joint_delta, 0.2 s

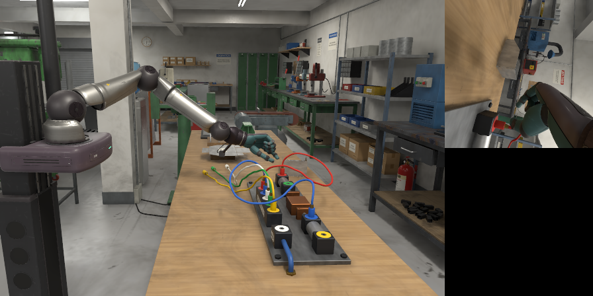R joints -57 75 -51 79 7 -21 -16, 745 253 109, 74 -42 -52, 55 83 11, 13, tips 15 27 124, 15 67 125, 6 44 74, -10 40 66, -21 39 58. Torso joints 770. Base. Camera 604 -1061 450, -4 97 -22, 100 5 1

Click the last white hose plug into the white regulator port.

R544425598452442628525494t500507499i500496499m500500500r500500499l500500501 B500500500
